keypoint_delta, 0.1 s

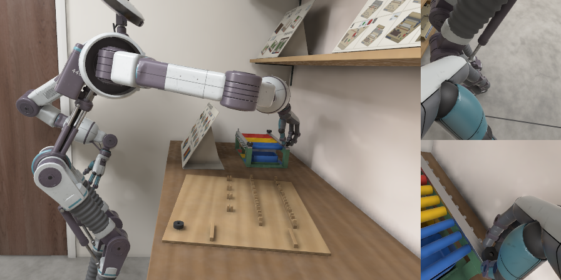R 384 330 1463, 1 100 1, 82 -1 57, 20, tips 21 38 153, 33 78 154, 9 78 154. L -646 661 1653, -62 78 8, -40 -40 83, 119, tips 21 14 152, 30 -130 154, 6 -130 154. Base. Camera 1280, 1 23 97, 100 -6 0

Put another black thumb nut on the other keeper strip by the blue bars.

R499501500513499509488499492t501517495i499492498m499491496 L500500500i500500500m500500500 B500500500
